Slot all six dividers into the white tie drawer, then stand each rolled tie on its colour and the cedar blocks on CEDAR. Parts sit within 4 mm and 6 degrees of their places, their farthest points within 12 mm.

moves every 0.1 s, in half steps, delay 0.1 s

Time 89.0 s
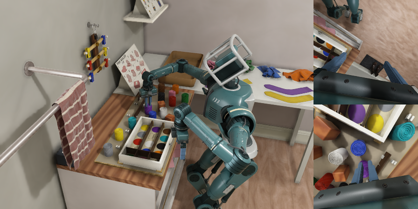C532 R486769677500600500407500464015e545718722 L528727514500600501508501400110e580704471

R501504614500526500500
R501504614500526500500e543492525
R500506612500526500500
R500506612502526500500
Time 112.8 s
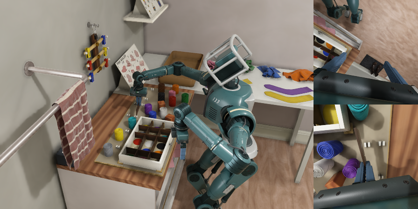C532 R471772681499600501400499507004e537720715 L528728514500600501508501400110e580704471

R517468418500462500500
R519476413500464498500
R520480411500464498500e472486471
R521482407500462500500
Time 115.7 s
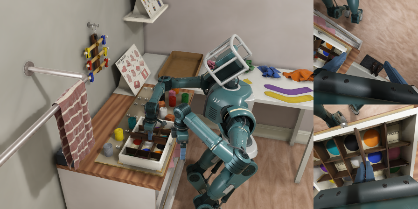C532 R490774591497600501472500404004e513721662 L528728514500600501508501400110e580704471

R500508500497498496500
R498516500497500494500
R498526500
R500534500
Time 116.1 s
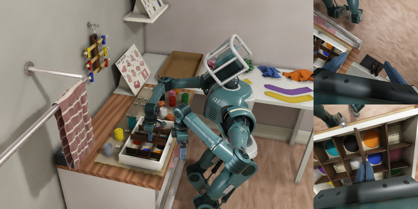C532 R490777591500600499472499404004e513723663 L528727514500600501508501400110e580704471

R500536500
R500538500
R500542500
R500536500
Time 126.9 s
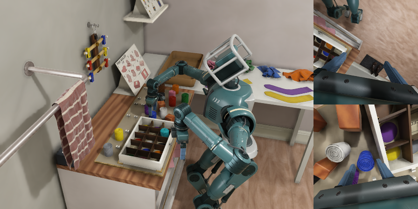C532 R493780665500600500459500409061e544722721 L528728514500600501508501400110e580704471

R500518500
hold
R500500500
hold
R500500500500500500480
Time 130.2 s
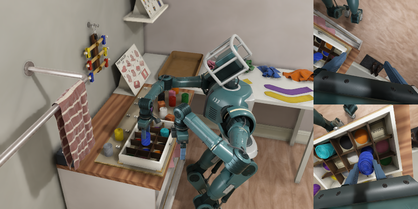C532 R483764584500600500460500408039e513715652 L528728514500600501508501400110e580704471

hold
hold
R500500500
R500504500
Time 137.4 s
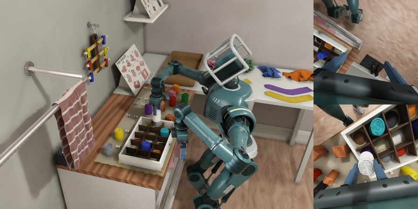C532 R499761636500600500447500415041e528714704 L528727514500600500508500400110e580704471

R467508398498510502500
R469512398500508500500
R469512400500508500500
R475512419498510502500
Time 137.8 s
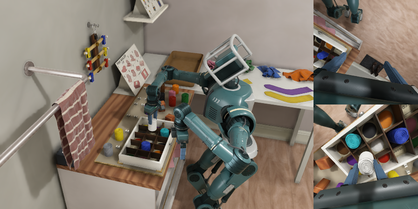C532 R492762612501600500441501419041e516715679 L528727514500600500508500400110e580704471

R482512444498508502500
R491510473
R496504491
hold
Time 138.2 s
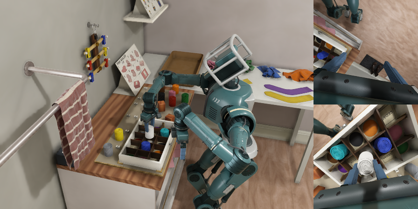C532 R489765601500600500438500422041e514715672 L528728514500600501508501400110e580704471

hold
hold
R502524500500502500500
R502550498
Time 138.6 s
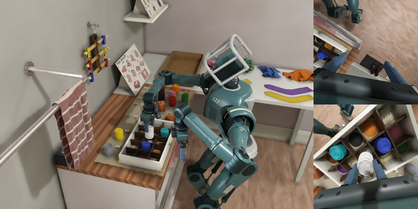C532 R488765601500600500438499422041e514716672 L528727514500600501508501400110e580704471

R502562500500500498500
R502556500
R500544500
R500528498
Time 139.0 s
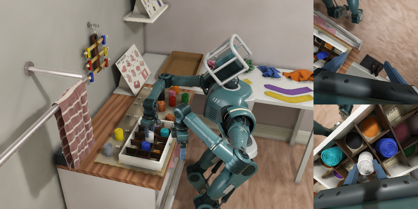C532 R489777601501600500437500422041e514722672 L528728514500600501508501400110e580704471

R500514500
hold
hold
hold
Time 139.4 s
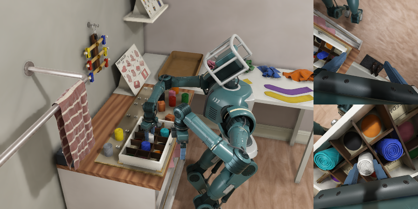C532 R489780601500600500437500422041e514723671 L528727514500600501508501400110e580704471

R500500500500500500520
hold
hold
hold
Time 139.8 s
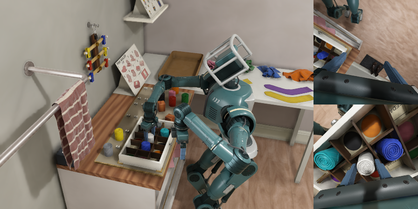C532 R489780601500600500437500422058e514723672 L528728514500600501508501400110e580704471

hold
hold
R500486500
R500462500
R505442517
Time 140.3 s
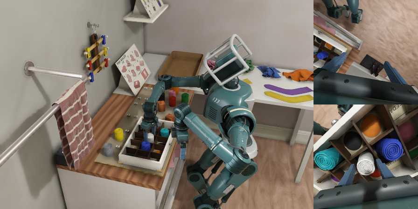C532 R489778601500600500437500422061e514721672 L528728514500600501508501400110e580704471

R517438548
R529448578
R534466595
R537482601
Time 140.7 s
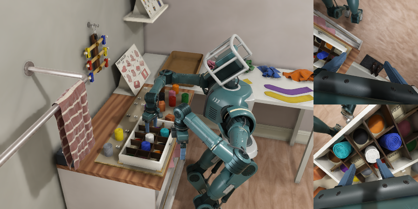C532 R493766613500600499437500422061e518717686 L528728514500600501508501400110e580704471

R537492603e547492599
R540498605
R538500605
R537504603
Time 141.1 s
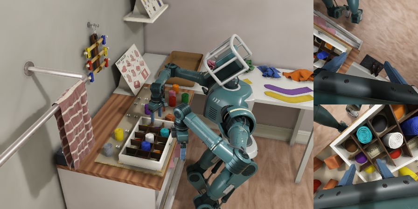C532 R501764634500600499437499422061e529716707 L528728514500600501508501400110e580704471

R537506603
R539506603
R539508603
R537510603
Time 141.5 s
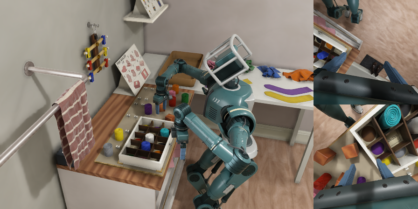C532 R509765656500600499437499422061e548717724 L528728514500600501508501400110e580704471

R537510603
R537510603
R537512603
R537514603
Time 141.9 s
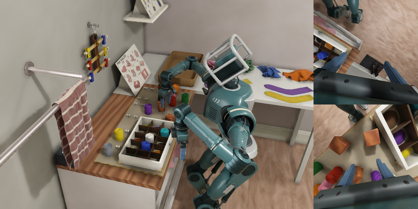C532 R517768678500600499437500422061e571716734 L528728514500600501508501400110e580704471

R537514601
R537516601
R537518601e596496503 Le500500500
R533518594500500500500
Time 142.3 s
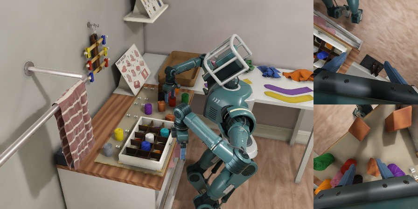C532 R525771700500600500437500422061e593714737 L528728514500600501508501400110e580704471

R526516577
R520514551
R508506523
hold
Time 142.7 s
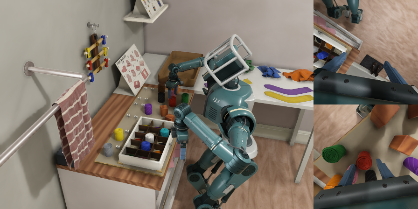C532 R530774714500600499437499422061e602713736 L528728514500600501508501400110e580704471

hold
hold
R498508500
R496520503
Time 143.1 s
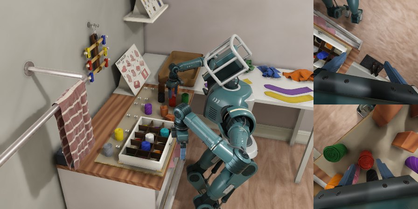C532 R530774714500600500437500422061e602713736 L528728514500600501508501400110e580704471

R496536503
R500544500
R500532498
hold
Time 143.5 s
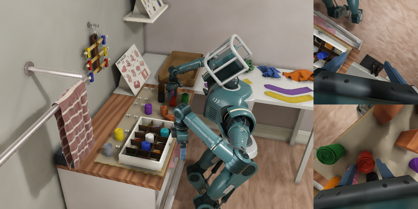C532 R530781715500600500437500422061e600713736 L528728514500600501508501400110e580704471

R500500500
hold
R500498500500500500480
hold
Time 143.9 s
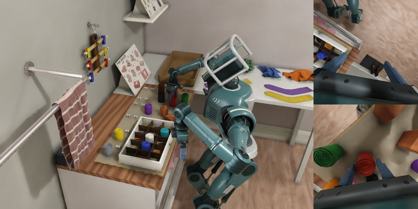C532 R530782715500600500437500422061e600713736 L528728514500600501508501400110e580704471

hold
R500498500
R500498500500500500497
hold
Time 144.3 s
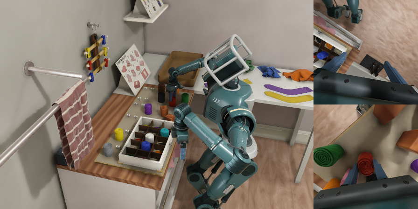C532 R530782715500600500437500422041e600713736 L528728514500600501508501400110e580704471

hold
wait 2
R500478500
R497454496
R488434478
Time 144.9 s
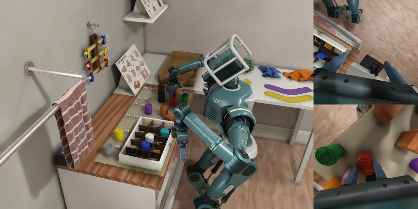C532 R530778715500600500437500422041e600713736 L528728514500600501508501400110e580704471

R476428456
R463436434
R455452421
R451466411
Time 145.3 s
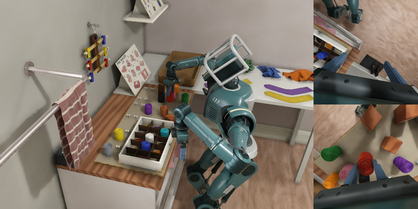C532 R522764702500600500437500422040e588714737 L528727514500600501508501400110e580704471

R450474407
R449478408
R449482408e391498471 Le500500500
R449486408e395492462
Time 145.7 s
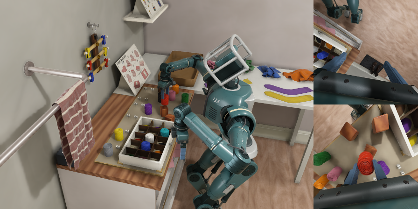C532 R512759682500600500437500422040e566715732 L528727514500600501508501400110e580704471

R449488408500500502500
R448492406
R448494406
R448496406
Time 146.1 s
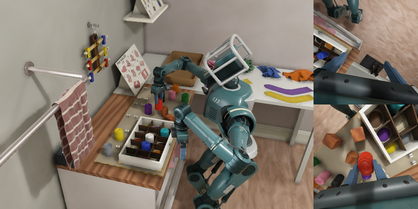C532 R501757662500600500437500422040e544714721 L528727514500600501508500400110e580704471

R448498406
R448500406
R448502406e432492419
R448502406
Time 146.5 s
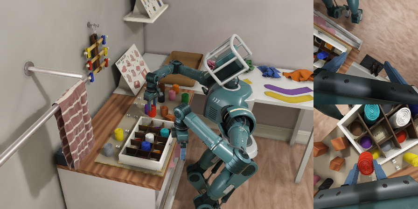C532 R490757642500600500437500422040e528714705 L528728514500600500508500400110e580704471

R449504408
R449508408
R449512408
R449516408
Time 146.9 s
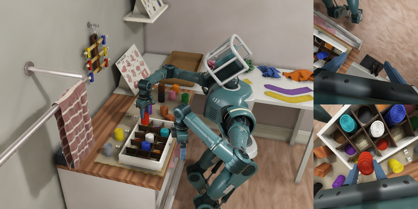C532 R479759622501600500437500422040e518714685 L528727514500600500508500400110e580704471

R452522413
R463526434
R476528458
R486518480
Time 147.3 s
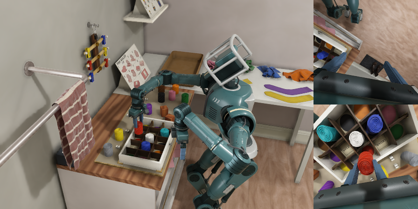C532 R471764608500600500437500422040e514715669 L528728514500600501508501400110e580704471

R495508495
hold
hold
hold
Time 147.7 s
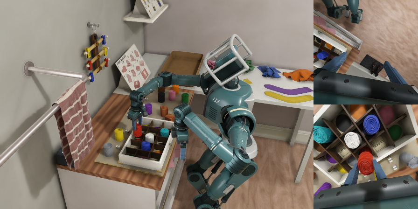C532 R470765607500600500437500422040e513716668 L528727514500600501508501400110e580704471

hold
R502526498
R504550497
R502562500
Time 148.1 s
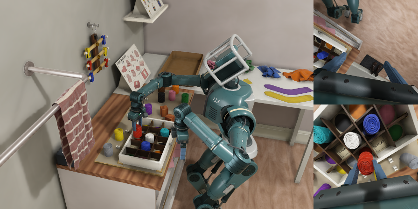C532 R471768607500600500437500422040e513716668 L528727514500600501508501400110e580704471

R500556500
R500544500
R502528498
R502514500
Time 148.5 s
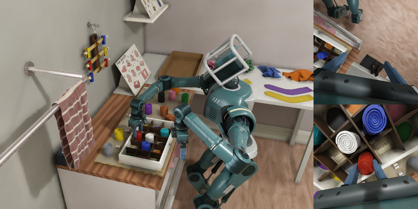C532 R471779607500600500437500422040e514723668 L528728514500600501508501400110e580704471

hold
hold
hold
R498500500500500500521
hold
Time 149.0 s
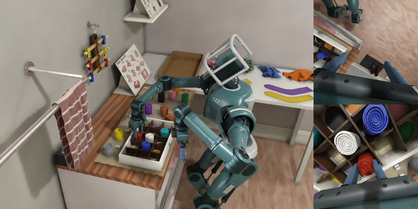C532 R471780607500600500437500422041e514723668 L528728514500600501508501400110e580704471

hold
hold
hold
hold
R500486500
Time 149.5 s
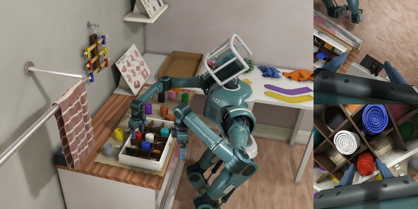C532 R471780607500600500437500422061e514723668 L528728514500600501508501400110e580704471

R500460500
R503440516500506500500
R509434547500516500500
R514446577500522500500
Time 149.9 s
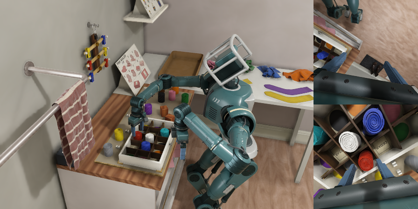C532 R471771609500600500435500424061e514718673 L528728514500600501508501400110e580704471

R518466596500524498500
R519486606500524498500
R520496608500522500500
R520502608502522500500
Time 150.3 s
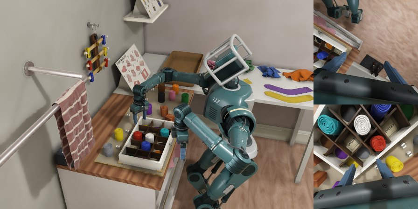C532 R475765629500600499423499436061e520717692 L528728514500600501508501400110e580704471

R520506608502522498500
R520510608500520498500
R520514608500520500500
R520516608500522500500
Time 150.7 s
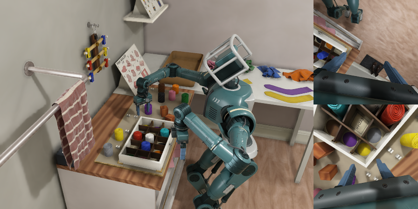C532 R479766649500600499415500447061e528717705 L528728514500600501508501400110e580704471

R519518606500522500500
R519520606500522500500
R519522606502522500500
R517522594502522498500
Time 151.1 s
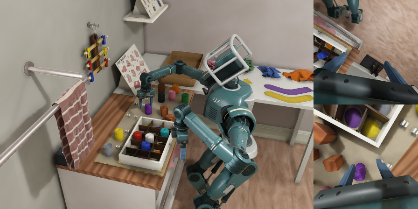C532 R483770675499600499407499464061e545719722 L528728514500600501508501400110e580704471

R511520573500522500500
R506516546500516500500e528496517
R504508520e509492506
hold
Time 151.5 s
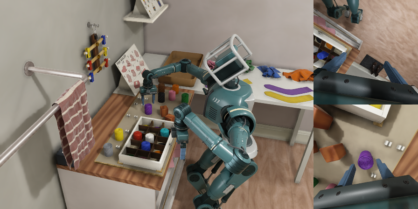C532 R486774688500600500403500476061e551719726 L528727514500600501508501400110e580704471

hold
hold
R500518500
R500536498
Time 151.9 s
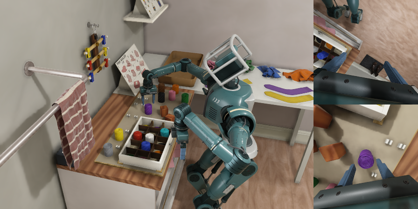C532 R486774689500600500403500476061e551719726 L528727514500600501508501400110e580704471

R500542498
R500532500500502500500
R500518500
hold
